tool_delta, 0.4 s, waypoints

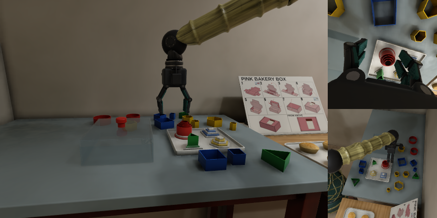R 37 136 623, 1 100 -1, 99 -1 13, 83. Camera 233, 0 21 98, 100 -1 0

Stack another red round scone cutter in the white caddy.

R627394509500501500499
